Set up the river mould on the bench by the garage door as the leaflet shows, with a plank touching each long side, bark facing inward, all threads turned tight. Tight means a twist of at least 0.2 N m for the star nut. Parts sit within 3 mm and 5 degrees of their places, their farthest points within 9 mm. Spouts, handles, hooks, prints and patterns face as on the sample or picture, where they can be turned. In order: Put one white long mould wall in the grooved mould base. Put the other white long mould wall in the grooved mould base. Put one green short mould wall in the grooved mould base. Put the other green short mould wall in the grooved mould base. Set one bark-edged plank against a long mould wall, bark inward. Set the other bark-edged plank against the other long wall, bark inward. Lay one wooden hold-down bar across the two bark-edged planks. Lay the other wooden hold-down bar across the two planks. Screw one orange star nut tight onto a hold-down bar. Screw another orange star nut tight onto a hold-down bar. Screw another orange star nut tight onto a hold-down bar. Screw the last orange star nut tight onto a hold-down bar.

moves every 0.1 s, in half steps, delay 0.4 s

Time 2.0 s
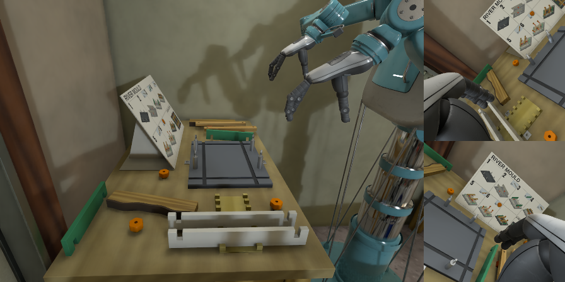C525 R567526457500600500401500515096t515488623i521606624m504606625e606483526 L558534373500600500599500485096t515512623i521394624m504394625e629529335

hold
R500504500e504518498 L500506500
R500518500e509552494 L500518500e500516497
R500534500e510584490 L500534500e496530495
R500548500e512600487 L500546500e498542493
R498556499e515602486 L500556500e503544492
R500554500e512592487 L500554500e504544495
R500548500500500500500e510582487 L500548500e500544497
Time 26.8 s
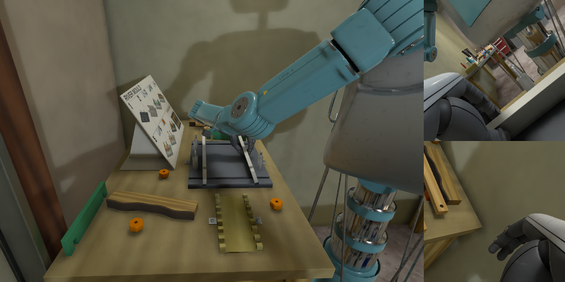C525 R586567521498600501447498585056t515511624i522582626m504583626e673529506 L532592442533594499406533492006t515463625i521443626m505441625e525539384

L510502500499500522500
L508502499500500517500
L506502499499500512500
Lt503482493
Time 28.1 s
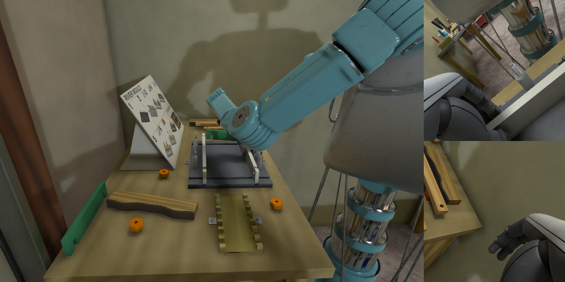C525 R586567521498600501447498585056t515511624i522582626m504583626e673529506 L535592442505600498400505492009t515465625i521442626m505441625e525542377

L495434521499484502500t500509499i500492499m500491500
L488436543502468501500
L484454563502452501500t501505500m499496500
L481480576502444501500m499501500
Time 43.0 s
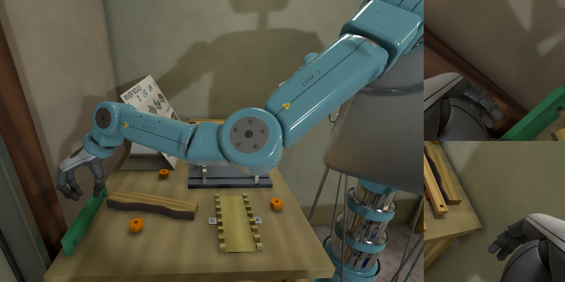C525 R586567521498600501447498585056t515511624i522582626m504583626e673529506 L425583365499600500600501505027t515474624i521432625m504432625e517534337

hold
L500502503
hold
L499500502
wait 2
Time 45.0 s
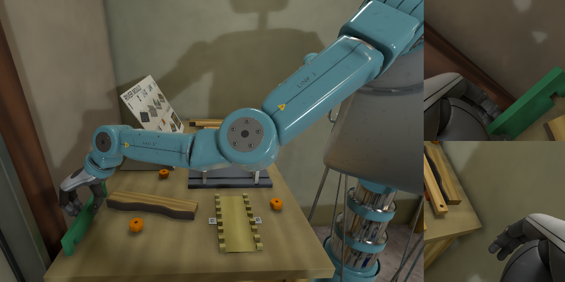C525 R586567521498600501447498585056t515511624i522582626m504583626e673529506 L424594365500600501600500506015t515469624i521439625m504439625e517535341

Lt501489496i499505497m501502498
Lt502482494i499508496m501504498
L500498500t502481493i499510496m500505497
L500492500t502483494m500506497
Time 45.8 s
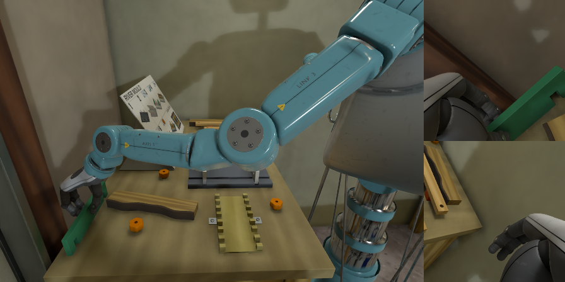C525 R586567521498600501447498585056t515511624i522582626m504583626e673529506 L424594365500600501600500506006t515464624i521443625m504443625e517535341

L500474500
hold
hold
L500498500
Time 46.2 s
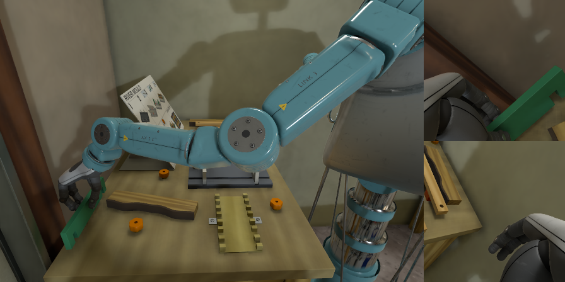C525 R586567521498600501447498585056t515511624i522582626m504583626e673529506 L424588365500600501600500506006t515465624i521443625m504443625e517534339

hold
hold
hold
hold
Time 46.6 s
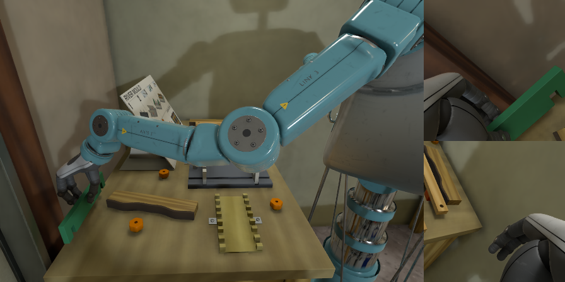C525 R586567521498600501447498585056t515511624i522582626m504583626e673529506 L425586365500600501600500506006t515465624i521443625m504443625e517534338

hold
L498498499
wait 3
L511496506500506500500
L526492512500514500500
L551486522500524500500
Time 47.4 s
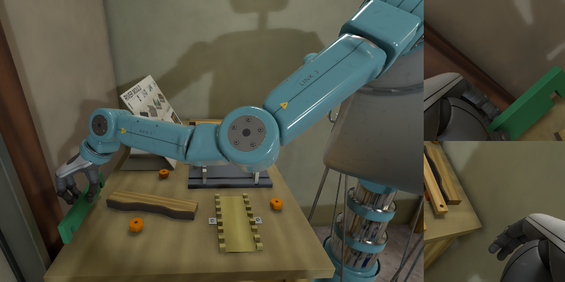C525 R586567521498600501447498585056t515511624i522582626m504583626e673529506 L424586365500600501600500506006t515465624i521443625m504443625e516534338

L571484535500534500500e534506441
L588484543500544500500
L596484546500548500500
L599484548501550498500t501484495
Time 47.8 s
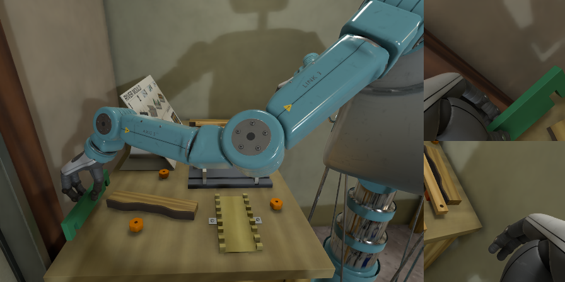C525 R586567521498600501447498585056t515511624i522582626m504583626e673529506 L430584367500600501600500496006t515465624i521443625m504443625e520535333

L598484550501550498500
L599484548501550498500
L599484548503550500500
L599486548503550500500
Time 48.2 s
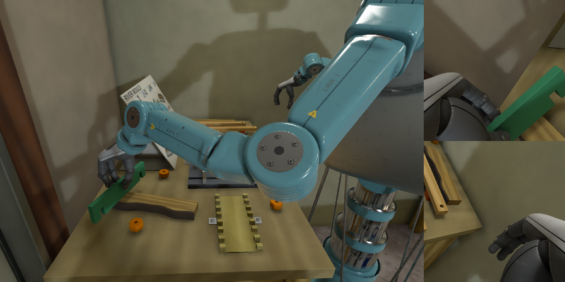C525 R586567521498600501447498585056t515511624i522582626m504583626e673529506 L449581376499600501593501464006t515465624i521443625m504443625e527535320

L599488548501550498500
L597490547501550498500
L599492548501550498500
L598494550501550498500
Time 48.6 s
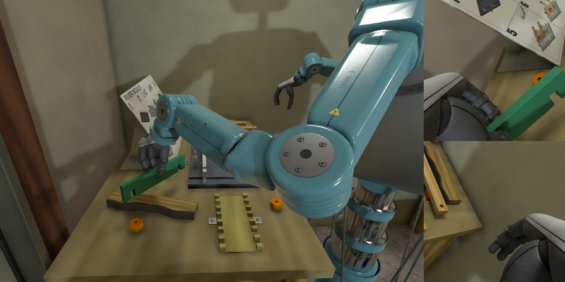C525 R586567521498600501447498585056t515511624i522582626m504583626e673529506 L469577386499600502575502434006t515465624i521443625m504443625e532532312

L598498550501550498500
L596498549503550500500
L596500546503548500500
L586504541501544498500
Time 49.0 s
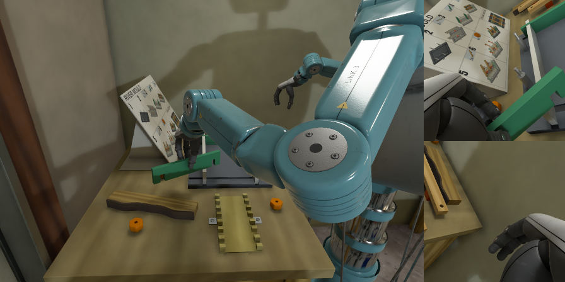C525 R586567521498600501447498585056t515511624i522582626m504583626e673529506 L490576396500600502546502411006t515465624i521443625m504443625e532529309

L571508535501536498500
L545514523501524498500
L523520512501512498500
L509514504
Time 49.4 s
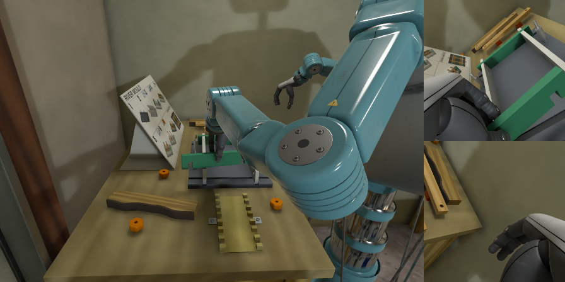C525 R586567521498600501447498585056t515511624i522582626m504583626e673529506 L510576406501600503514502401006t515465624i521443625m504443625e530530311

hold
L500500500
hold
hold
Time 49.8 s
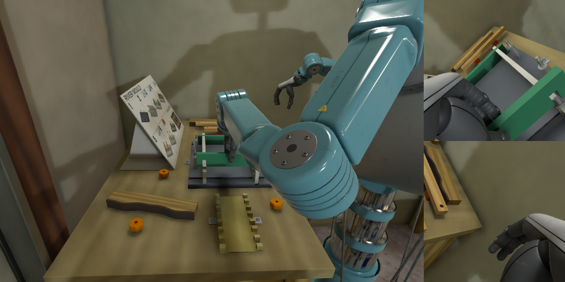C525 R586567521498600501447498585056t515511624i522582626m504583626e673529506 L516579409502600503502503400006t515465624i521443625m504443625e530533314

L498500499
L497502500498500499500
L497502500
L497502500
L500510500
L500520500
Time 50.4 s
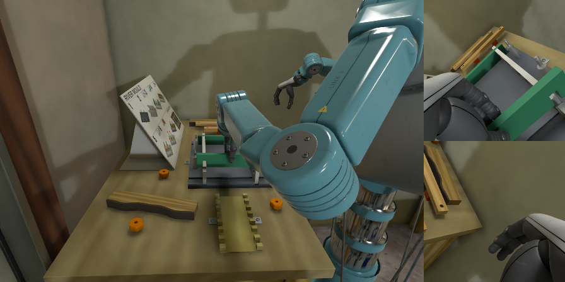C525 R586567521498600501447498585056t515511624i522582626m504583626e673529506 L516580409502600503502503400006t515465624i521443625m504443625e530533314

L500526500
L500524500
hold
L500504500
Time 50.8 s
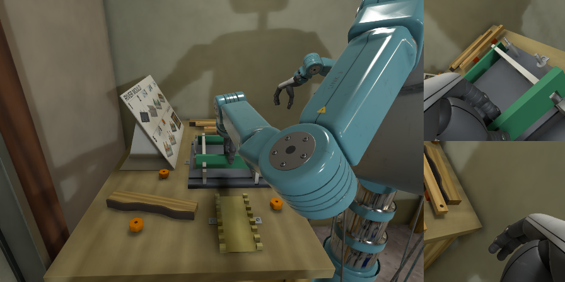C525 R586567521498600501447498585056t515511624i522582626m504583626e673529506 L516582409502600502502502400006t515465624i521443625m504443625e531534314

hold
hold
hold
L500500500498498499500
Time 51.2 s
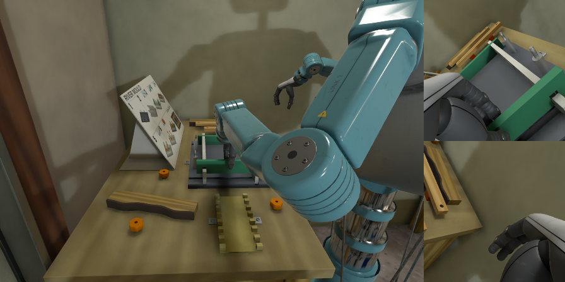C525 R586567521498600501447498585056t515511624i522582626m504583626e673529506 L516585409502600502502502400006t515465624i521443625m504443625e532535315

L500502500
L500508500
L500514500t500484494i500511496m500505498
L500512500
L500504500
hold
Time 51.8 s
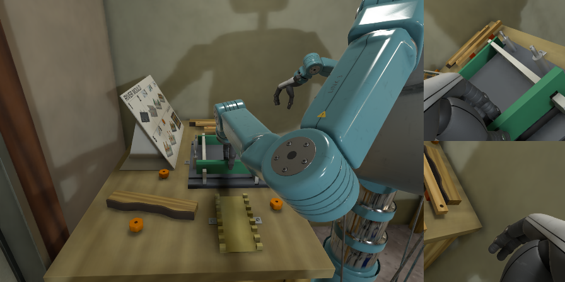C525 R586567521498600501447498585056t515511624i522582626m504583626e673529506 L516586409503600502503502400006t515465624i521443625m504443625e532535315

hold
L500502500
L500504500497500500500
L500508500493500500500
L499512502490500500500
L500514500
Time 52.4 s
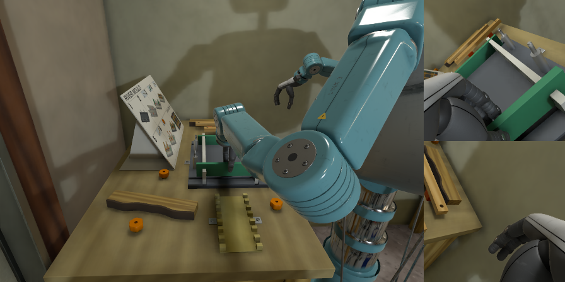C525 R586567521498600501447498585056t515511624i522582626m504583626e673529506 L516587409503600502503502400006t515464624i521443625m504443625e532536315

L500512500497500500500
L500508503
L499506504502500501500
L499506502506500502500
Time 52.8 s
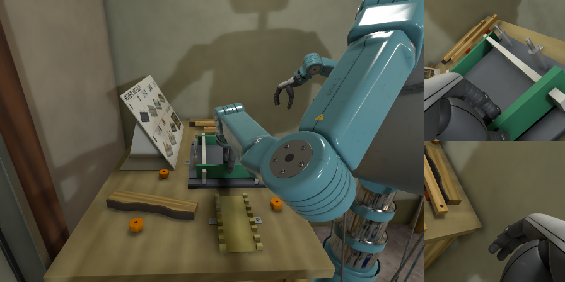C525 R586567521498600501447498585056t515511624i522582626m504583626e673529506 L515590409503600497503497400006t515464624i522443625m504443625e532537318

L500506497509500502500
L500504497508500499500
L500504497506500499500
hold
